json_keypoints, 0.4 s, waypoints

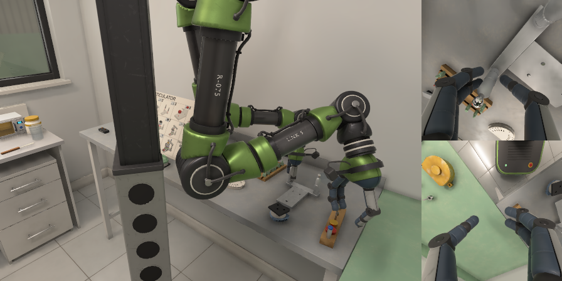R 351 -290 222, 0 0 -100, -8 100 0, 45, tips 0 -31 145, 12 30 147, -12 30 147. L 464 142 51, 11 24 -96, -44 -86 -26, 27, tips 0 22 145, 12 -21 147, -12 -22 147. Base. Camera -89 -716 639, 22 88 -41, 97 -24 0
{"right": {"points": [350.7, -289.9, 342.5, 353.3, -322.3, 222.5, 347.9, -257.9, 222.4], "thumb": [0.0, -31.4, 145.4], "index": [11.5, 30.5, 146.7], "middle": [-11.5, 30.1, 146.7]}, "left": {"points": [450.2, 113.3, 167.1, 453.5, 121.7, 45.1, 474.1, 162.1, 57.5], "thumb": [0.0, 22.5, 145.2], "index": [11.5, -21.5, 146.6], "middle": [-11.5, -21.8, 146.8]}, "base": [0.0, 0.0, 0.000]}

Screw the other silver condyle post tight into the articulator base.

{"right": {"points": [350.7, -290.0, 342.4, 353.3, -322.0, 222.4, 347.9, -258.0, 222.4], "thumb": [0.0, -31.0, 145.3], "index": [11.5, 30.6, 146.6], "middle": [-11.5, 30.2, 146.6]}, "left": {"points": [482.4, 114.6, 167.2, 478.6, 121.8, 45.1, 455.7, 161.5, 57.4], "thumb": [0.0, 22.5, 145.1], "index": [11.5, -21.4, 146.7], "middle": [-11.5, -22.1, 146.1]}}
